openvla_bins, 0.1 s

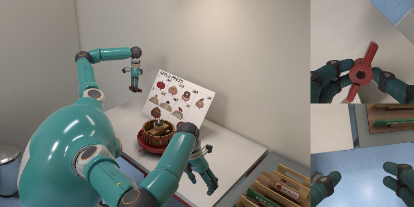R 167 289 939, 28 83 48, 65 20 -73, 59, tips 0 -39 145, 12 37 146, -12 38 146. L -124 -94 1656, -4 87 50, 10 -49 87, 21, tips 0 20 145, 12 -19 146, -12 -18 146. Base. Camera 882, 4 -87 -49

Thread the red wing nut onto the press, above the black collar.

128 128 128 128 128 128 121 128 128 128 128 128 128 128 128 128 129 131 108 129 117 121 13 128 128 128 128 129 128 128 128 128 128 128 128
